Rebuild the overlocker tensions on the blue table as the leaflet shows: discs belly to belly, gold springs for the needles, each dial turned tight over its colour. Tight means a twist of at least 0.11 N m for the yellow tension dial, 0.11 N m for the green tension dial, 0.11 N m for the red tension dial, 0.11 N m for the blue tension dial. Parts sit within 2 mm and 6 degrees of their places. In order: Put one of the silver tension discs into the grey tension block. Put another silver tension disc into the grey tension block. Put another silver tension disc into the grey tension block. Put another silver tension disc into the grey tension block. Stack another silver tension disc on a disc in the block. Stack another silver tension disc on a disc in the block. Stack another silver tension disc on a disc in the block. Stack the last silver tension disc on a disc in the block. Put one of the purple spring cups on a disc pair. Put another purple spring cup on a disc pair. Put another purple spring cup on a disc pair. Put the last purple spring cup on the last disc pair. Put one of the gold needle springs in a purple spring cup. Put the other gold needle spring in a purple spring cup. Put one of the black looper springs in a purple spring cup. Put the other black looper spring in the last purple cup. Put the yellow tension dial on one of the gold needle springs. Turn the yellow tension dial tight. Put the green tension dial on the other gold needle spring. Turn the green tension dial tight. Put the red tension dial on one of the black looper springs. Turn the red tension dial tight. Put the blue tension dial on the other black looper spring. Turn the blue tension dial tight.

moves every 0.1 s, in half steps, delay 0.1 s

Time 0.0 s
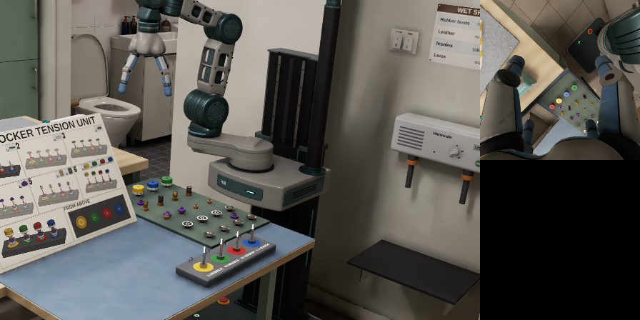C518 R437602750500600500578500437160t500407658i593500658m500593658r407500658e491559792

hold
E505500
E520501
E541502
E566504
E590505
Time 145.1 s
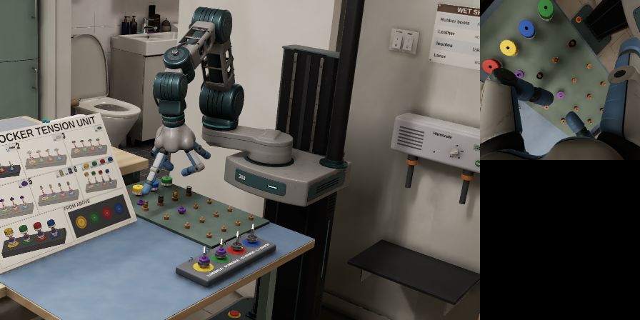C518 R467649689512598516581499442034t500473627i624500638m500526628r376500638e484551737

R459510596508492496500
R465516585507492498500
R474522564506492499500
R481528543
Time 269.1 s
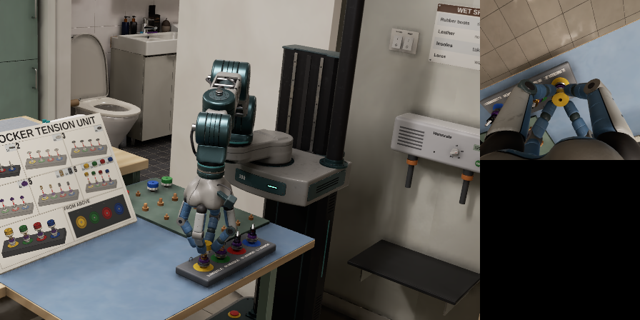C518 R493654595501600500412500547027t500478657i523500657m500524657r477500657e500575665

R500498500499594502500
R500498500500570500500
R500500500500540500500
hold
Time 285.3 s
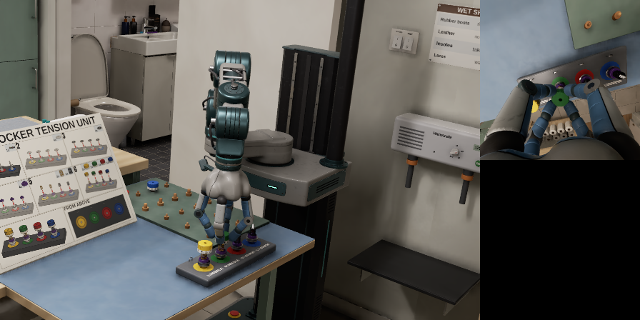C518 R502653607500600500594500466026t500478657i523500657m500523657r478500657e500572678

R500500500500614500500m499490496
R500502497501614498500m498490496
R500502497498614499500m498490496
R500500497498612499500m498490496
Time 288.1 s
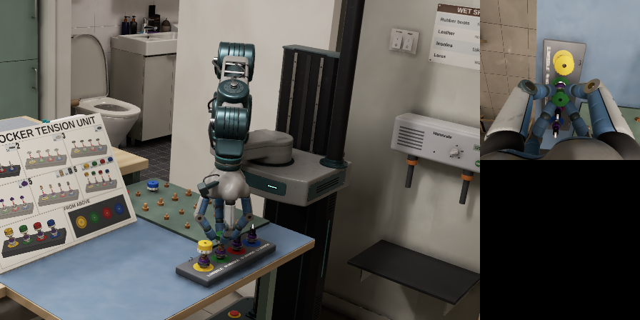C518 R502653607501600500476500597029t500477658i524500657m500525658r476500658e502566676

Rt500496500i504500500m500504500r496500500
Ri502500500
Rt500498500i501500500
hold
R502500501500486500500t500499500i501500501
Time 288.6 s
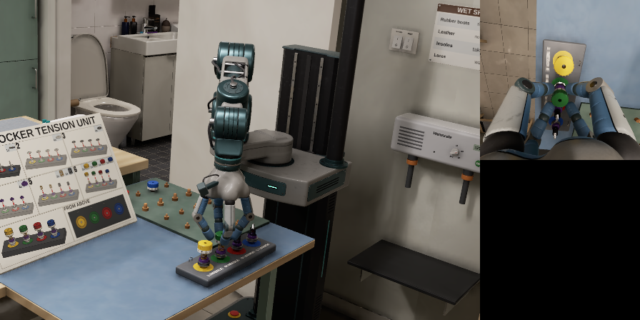C518 R501653607501600500476500597037t500473658i527500657m500528658r472500658e502566676

R500500500500462500500
R499500502500434500500e496508502
R499500502500410500500
R499500502500394500500
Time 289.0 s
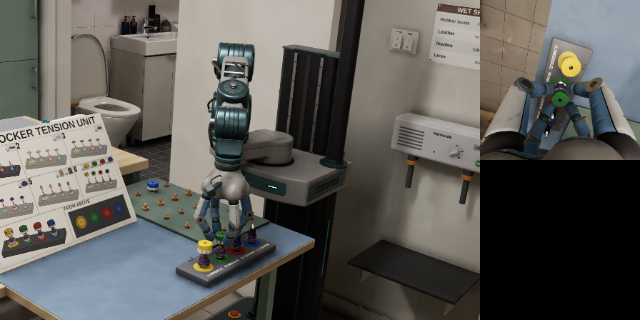C518 R501653607500600500445500583038t500472658i528500658m500528658r472500658e501567676

R501500498500388500500
R500500500500388500500
R499500502500388500500e496508505
R499500502500388500500
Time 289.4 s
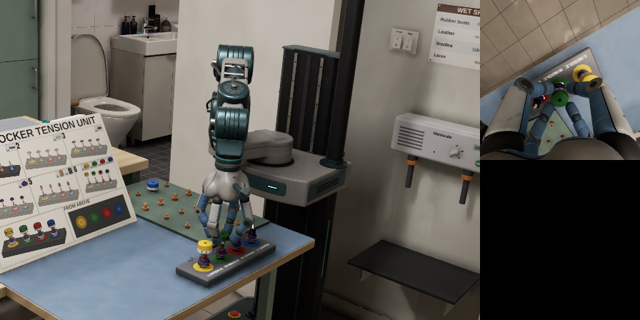C518 R502653607500600500402500518038t500472658i528500658m500529658r472500658e501568676

R500500500500388500500
R501500498500390500500
R500500500498390499500
R500500500498388499500e493508505
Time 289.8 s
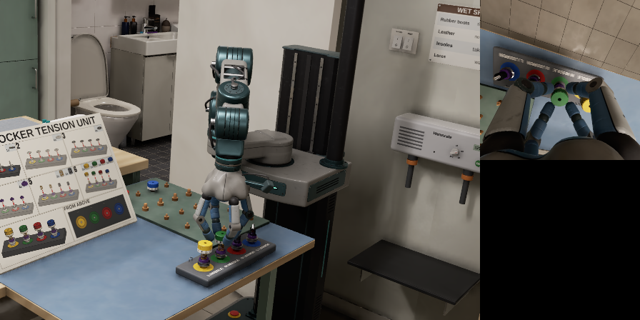C518 R502653607500600500419500442038t500472658i528500658m500529658r472500658e501569677

R500500500500388500500
R500500500500388500500
R500500500500388500500
R499500502500388500500
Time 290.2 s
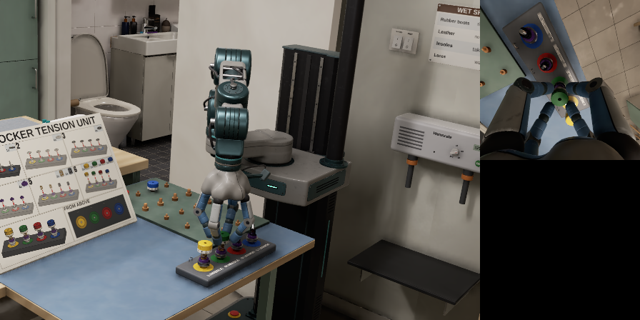C518 R502653607501600500486500401038t500472658i528500658m500529658r472500658e500570677

R500500500500388500500e498510503
R501500498500388500500
R500500500499388502500
R500500500499388502500
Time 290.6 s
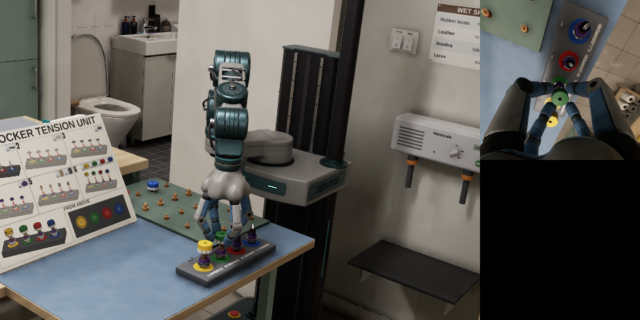C518 R502653607501600500562500422038t500472658i528500658m500529658r472500658e500572677

R500498500500388500500
R500500500500388500500
R500500500500388500500e498510503
R502500501500388500500
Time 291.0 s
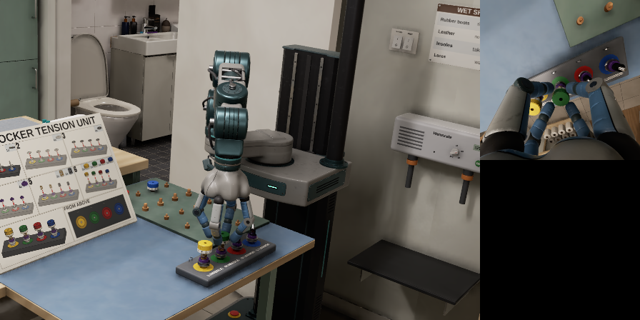C518 R501653607501600500600499491038t500472658i528500658m500529658r472500658e499573678

R500500500500390500500
R500500500499388502500
R500500500499388502500
R502500501500400500500
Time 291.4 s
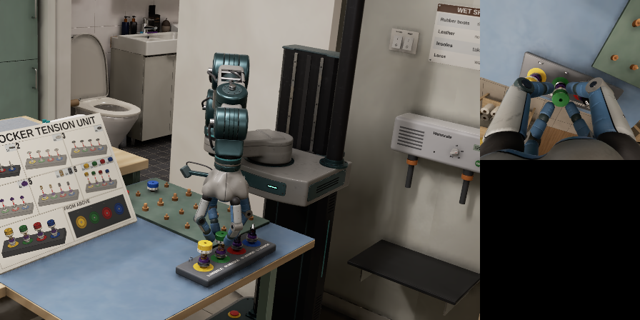C518 R502653607500600500575500566038t500472658i528500658m500529658r472500658e499573678

R500500500500420500500
R500500500500446500500e499506502
R500498500500474500500
hold
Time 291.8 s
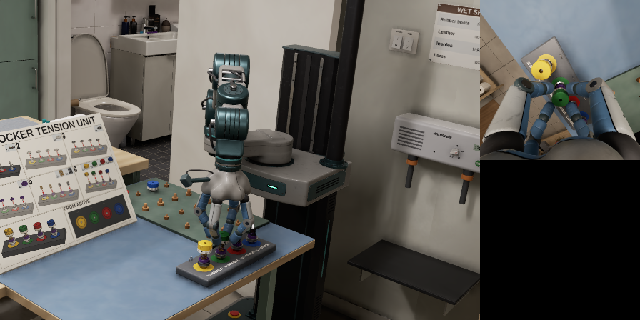C518 R502653607500600500533500594038t500472658i528500658m500529658r472500658e499574678

hold
hold
R499500502t500505500i494500500m500494500r506500500
hold
Rt500505500i494500500m500494500r506500500
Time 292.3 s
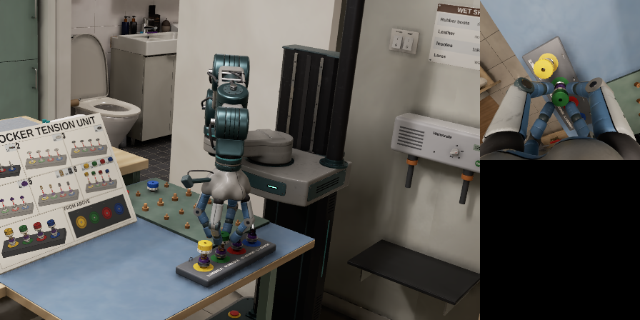C518 R502653607500600500532500595033t500474658i526500658m500526658r474500658e499574678

R500500500t500505500i494500500m500498500r501500500
Rt500501500i498500499m500497499r502500499
Rt500503498i494500497m500492497r508500497
Rt500505497i491500495m500489495r511500495
Rt500504497i492500496m500491496r509500496
R500500500500504500500t500504499i493500497
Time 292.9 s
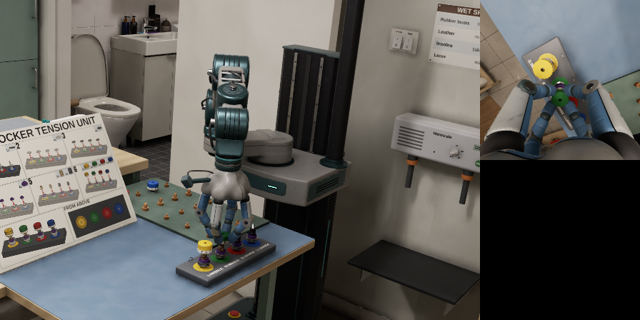C518 R502653607500600500532500595027t500478657i522500658m500523658r477500658e499574678

R500500500500526500500r508500497
R500500500500550500500t500504499
R500500500500580500500i492500497
R500500500500600500500t500505498m500490496r509500496
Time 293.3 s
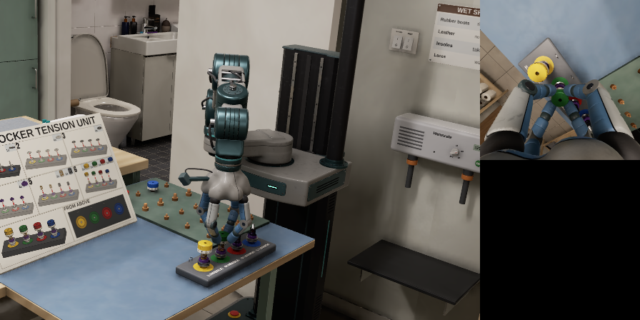C518 R502653607500600500562500578027t500478657i522500658m500523658r477500658e499573678

R500500500500610500500i490500496r510500496e500500497
R500500500500612500500m500489495r511500495
R500500500500612500500
R501500498500612500500
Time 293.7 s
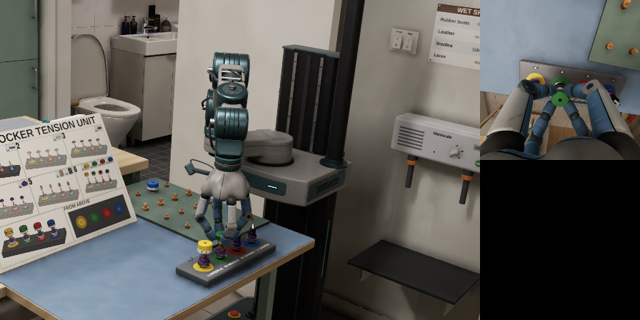C518 R502653607500600500599500510027t500478657i522500658m500523658r477500658e499572678

R500500497500612500500e501500496
R500500497500612500500
R498500499500612500500
R498500499500614500500
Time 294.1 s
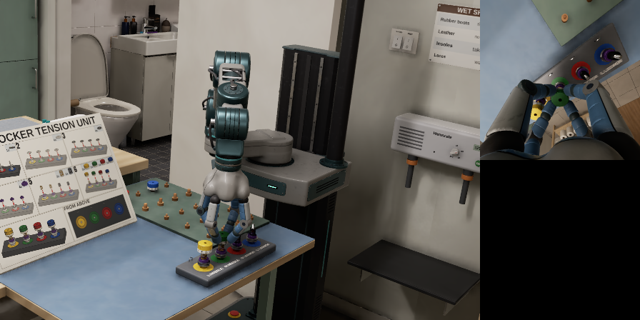C518 R502653607500600500576500435027t500478657i523500658m500523658r477500657e500571678

R500500497500614500500
R498500499500612500500e500502497
R498498499500612500500
R498498499500612500500
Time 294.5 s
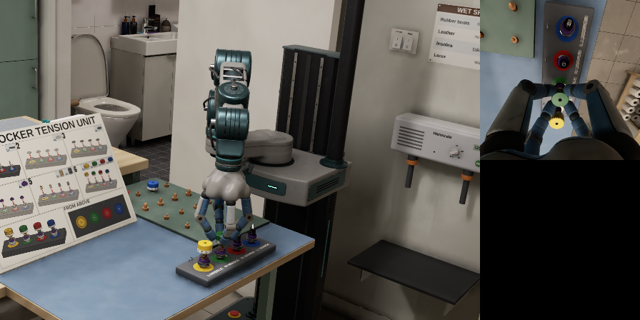C518 R502653607500600500505500400027t500478657i523500658m500523658r477500657e500571677

R498500499500612500500
R498500499500612500500
R498498499500614500500
R498498499500614500500e499498502
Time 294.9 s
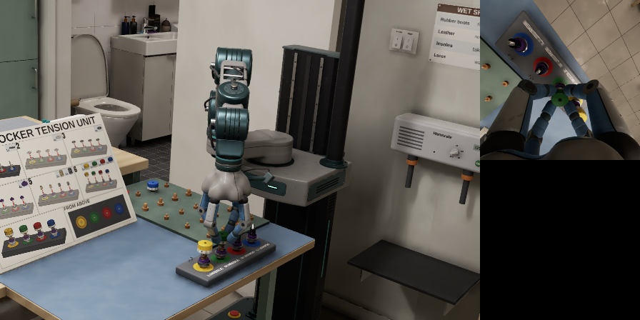C518 R502653607500600501431501428027t500477657i522500658m500523658r477500657e501569677

R498498499499612502500t500506497m500490496r510500496
R498498499499612502500
R498500499500612500500
R498498499500612500500
